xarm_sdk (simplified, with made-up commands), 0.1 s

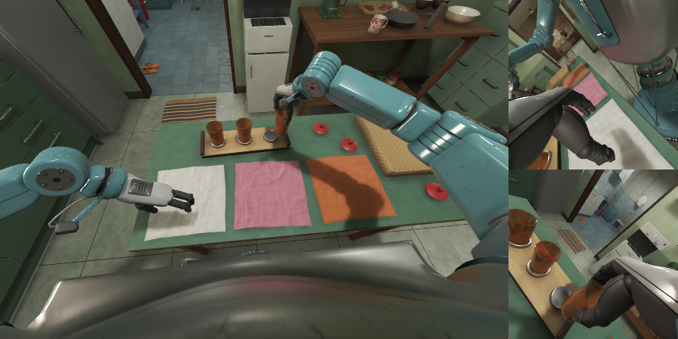R 591 -150 932, 0 0 -100, 97 25 0, 50, tips 15 12 124, 22 76 126, 4 79 126. L 298 200 903, 1 0 -100, 0 100 0, 75, tips 15 -1 124, 21 -91 125, 4 -91 125. Base. Camera 136 -7 1345, 51 -5 -86, -10 -100 0
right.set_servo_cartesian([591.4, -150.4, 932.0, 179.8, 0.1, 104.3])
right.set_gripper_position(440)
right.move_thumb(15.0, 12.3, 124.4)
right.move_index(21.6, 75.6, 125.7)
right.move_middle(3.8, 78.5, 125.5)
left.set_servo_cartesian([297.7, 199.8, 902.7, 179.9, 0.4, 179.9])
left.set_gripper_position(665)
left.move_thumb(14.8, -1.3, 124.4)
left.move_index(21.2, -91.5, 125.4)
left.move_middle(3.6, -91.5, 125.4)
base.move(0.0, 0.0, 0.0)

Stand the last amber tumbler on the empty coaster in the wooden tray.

right.set_servo_cartesian([603.3, -132.5, 927.0, 179.6, 0.1, 104.2])
right.set_gripper_position(308)
right.move_thumb(15.5, 23.3, 123.4)
right.move_index(20.9, 70.2, 124.3)
right.move_middle(4.1, 73.6, 124.4)
left.set_servo_cartesian([297.6, 199.8, 902.7, 179.9, 0.4, 179.9])
left.set_gripper_position(667)
left.move_thumb(14.8, -1.4, 124.4)
left.move_index(21.2, -90.8, 125.4)
left.move_middle(3.6, -91.7, 125.4)
base.move(0.0, -0.2, 0.0)
